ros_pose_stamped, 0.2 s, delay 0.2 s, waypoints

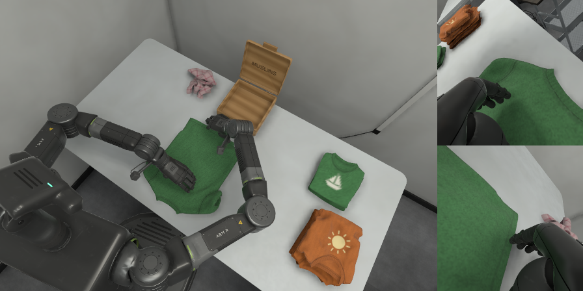R 613 -186 33, 17 -1 -99, 27 96 3, 94, tips 17 -7 125, 21 102 125, 4 103 125, -13 103 122, -28 101 104. L 350 -112 35, 0 1 -100, 20 98 0, 95, tips 15 8 124, 21 -102 125, 4 -103 126, -13 -102 122, -28 -102 103. Base. Camera 132 -381 1072, 38 15 -91, 36 -93 -1
right_pose: {position: {x: 0.6130, y: -0.1856, z: 0.0331}, orientation: {x: 0.137, y: 0.987, z: 0.006, w: 0.083}}
right_gripper: {position: 0.0944}
right_thumb: {thumb_x: 0.0174, thumb_y: -0.0070, thumb_z: 0.1247}
right_index: {index_x: 0.0212, index_y: 0.1023, index_z: 0.1254}
right_middle: {middle_x: 0.0036, middle_y: 0.1025, middle_z: 0.1254}
right_ring: {ring_x: -0.0127, ring_y: 0.1028, ring_z: 0.1216}
right_little: {little_x: -0.0279, little_y: 0.1006, little_z: 0.1044}
left_pose: {position: {x: 0.3498, y: -0.1116, z: 0.0353}, orientation: {x: -0.099, y: -0.995, z: -0.002, w: 0.003}}
left_gripper: {position: 0.0952}
left_thumb: {thumb_x: 0.0149, thumb_y: 0.0079, thumb_z: 0.1243}
left_index: {index_x: 0.0210, index_y: -0.1017, index_z: 0.1254}
left_middle: {middle_x: 0.0042, middle_y: -0.1030, middle_z: 0.1259}
left_ring: {ring_x: -0.0129, ring_y: -0.1021, ring_z: 0.1220}
left_little: {little_x: -0.0282, little_y: -0.1017, little_z: 0.1035}
base: {forward: 0.0000, left: 0.0000, turn_left: 0.000}

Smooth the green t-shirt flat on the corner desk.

right_pose: {position: {x: 0.6120, y: -0.1967, z: 0.0481}, orientation: {x: 0.129, y: 0.990, z: 0.005, w: 0.061}}
right_gripper: {position: 0.0829}
right_thumb: {thumb_x: 0.0149, thumb_y: -0.0013, thumb_z: 0.1246}
right_index: {index_x: 0.0213, index_y: 0.0996, index_z: 0.1259}
right_middle: {middle_x: 0.0036, middle_y: 0.0967, middle_z: 0.1254}
right_ring: {ring_x: -0.0127, ring_y: 0.0973, ring_z: 0.1216}
right_little: {little_x: -0.0280, little_y: 0.0976, little_z: 0.1064}
left_pose: {position: {x: 0.3458, y: -0.1292, z: 0.0553}, orientation: {x: -0.098, y: -0.995, z: 0.001, w: -0.001}}
left_gripper: {position: 0.0840}
left_thumb: {thumb_x: 0.0149, thumb_y: 0.0026, thumb_z: 0.1250}
left_index: {index_x: 0.0210, index_y: -0.0988, index_z: 0.1254}
left_middle: {middle_x: 0.0040, middle_y: -0.0988, middle_z: 0.1256}
left_ring: {ring_x: -0.0129, ring_y: -0.0959, ring_z: 0.1220}
left_little: {little_x: -0.0273, little_y: -0.0961, little_z: 0.1062}
base: {forward: -0.0004, left: 0.0004, turn_left: 0.000}
